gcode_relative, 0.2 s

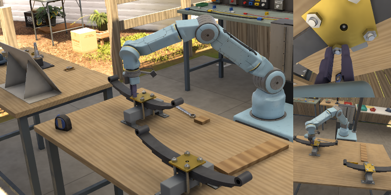R 582 -329 126, 0 -1 -100, 29 96 -1, 16. Camera 1645 1115 824, -57 -73 -37, -77 64 -7

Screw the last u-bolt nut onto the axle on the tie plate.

G91 G1 X3.4 Y-1.8 Z-0.6 A-0.1 B-0.1 C-23.8 S6.3
